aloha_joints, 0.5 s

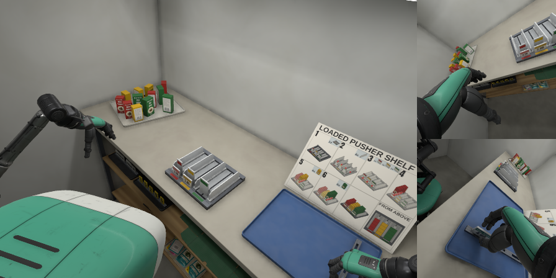R joints 83 80 -69 73 123 -86 -80, 481 -472 56, 0 1 -100, 32 95 1, 24, tips 15 27 124, 23 67 125, 7 67 125, -10 40 66, -21 39 60. L joints 56 74 -9 113 75 -96 24, 481 377 228, 0 0 -100, -100 0 0, 96, tips 15 12 123, 21 -106 124, 4 -106 125, -12 -107 122, -28 -104 102. Torso joints 190. Base. Camera 26 -213 772, 74 30 -60, 42 -91 6
[0.985, 1.289, -0.149, 1.967, 1.315, -1.681, 0.424, 1.00, 0.015, 0.012, 0.123, 0.021, -0.106, 0.124, 0.004, -0.106, 0.125, -0.012, -0.107, 0.122, -0.028, -0.104, 0.102, 1.446, 1.399, -1.199, 1.278, 2.143, -1.494, -1.394, 0.26, 0.015, 0.027, 0.124, 0.023, 0.067, 0.125, 0.007, 0.067, 0.125, -0.010, 0.040, 0.066, -0.021, 0.039, 0.060, 0.190, 0.000, 0.000, 0.000]

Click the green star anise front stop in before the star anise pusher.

[0.986, 1.289, -0.149, 1.967, 1.314, -1.680, 0.424, 1.00, 0.015, 0.012, 0.123, 0.021, -0.106, 0.124, 0.004, -0.106, 0.125, -0.013, -0.107, 0.122, -0.028, -0.104, 0.102, 1.445, 1.399, -1.200, 1.277, 2.144, -1.492, -1.395, 0.16, 0.015, 0.031, 0.124, 0.023, 0.062, 0.125, 0.007, 0.062, 0.125, -0.010, 0.040, 0.066, -0.021, 0.039, 0.060, 0.190, 0.000, 0.000, 0.000]
